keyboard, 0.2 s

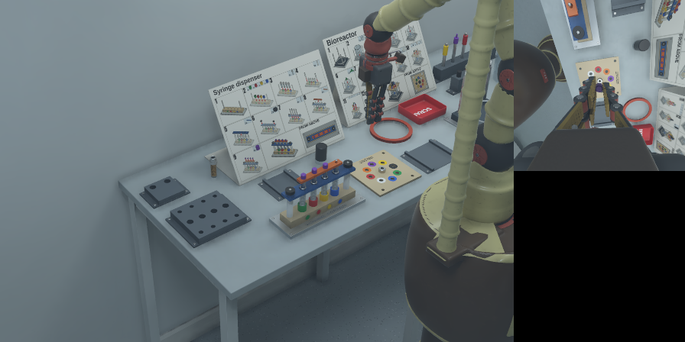R 321 1229 1937, 1 100 1, -49 0 87, 12. Base. Camera 1460, 0 59 81, 100 1 0

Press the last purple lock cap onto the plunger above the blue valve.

> a31 r1 s35 q2 x12
